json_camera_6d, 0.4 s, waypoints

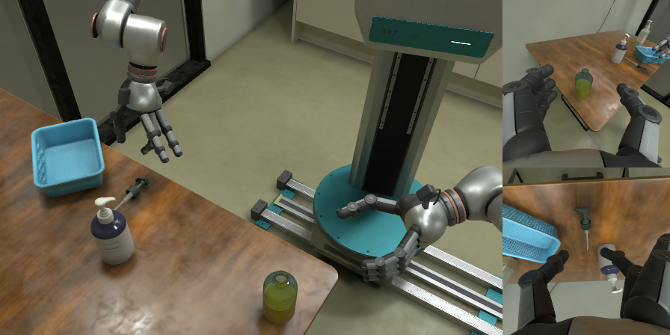R -256 -55 1065, -20 88 43, 85 38 -37, 49, tips 0 -37 145, 23 101 130, 0 30 146, -23 101 130. L 183 123 825, -94 34 4, -24 -74 63, 97, tips 0 59 145, 23 -56 147, 0 -56 147, -23 -56 147. Base. Camera 871, 0 -69 -72
{"right": {"position": [-0.256, -0.055, 1.065], "rotation": [0.485, -0.293, 0.824, 0.850, 0.379, -0.366], "gripper": 0.049, "thumb": [0.000, -0.037, 0.145], "index": [0.023, 0.101, 0.130], "middle": [0.000, 0.030, 0.146], "ring": [-0.023, 0.101, 0.130]}, "left": {"position": [0.183, 0.123, 0.825], "rotation": [-0.249, -0.583, -0.773, -0.240, -0.736, 0.633], "gripper": 0.097, "thumb": [0.000, 0.059, 0.145], "index": [0.023, -0.056, 0.147], "middle": [0.000, -0.056, 0.147], "ring": [-0.023, -0.056, 0.147]}, "base": [0.000, 0.000, 0.000]}

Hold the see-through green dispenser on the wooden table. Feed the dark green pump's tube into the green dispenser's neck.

{"right": {"position": [-0.258, -0.016, 1.101], "rotation": [0.494, -0.257, 0.831, 0.840, 0.390, -0.378], "gripper": 0.050, "thumb": [0.000, -0.035, 0.145], "index": [0.023, 0.103, 0.129], "middle": [0.000, 0.033, 0.147], "ring": [-0.023, 0.103, 0.129]}, "left": {"position": [0.146, 0.206, 0.893], "rotation": [-0.173, -0.663, -0.728, -0.162, -0.710, 0.685], "gripper": 0.098, "thumb": [0.000, 0.059, 0.145], "index": [0.023, -0.057, 0.147], "middle": [0.000, -0.057, 0.147], "ring": [-0.023, -0.057, 0.147]}, "base": [0.000, 0.000, 0.000]}
